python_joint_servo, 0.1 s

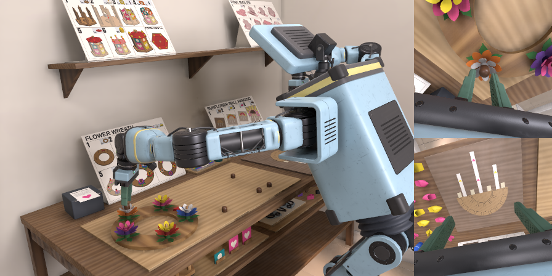R joints 4 121 34 112 119 -86 36, 424 -370 285, 0 0 -100, 0 100 0, 110. L joints 114 67 -93 73 -96 78 -137, 554 567 93, 13 9 -99, -59 81 0, 27. Torso joints 405. Base. Camera -467 1177 600, 68 -69 -26, -72 -69 -6
right.servo_j([0.069, 2.113, 0.594, 1.947, 2.079, -1.507, 0.625])
right.gripper.move(0.110)
left.servo_j([1.993, 1.170, -1.624, 1.266, -1.668, 1.359, -2.398])
left.gripper.move(0.027)
torso.move(0.405)
base.move(0.000, 0.000, 0.000)

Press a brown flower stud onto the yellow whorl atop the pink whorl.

right.servo_j([0.068, 2.113, 0.594, 1.946, 2.079, -1.506, 0.624])
left.servo_j([2.026, 1.168, -1.607, 1.362, -1.677, 1.428, -2.307])
left.gripper.move(0.032)
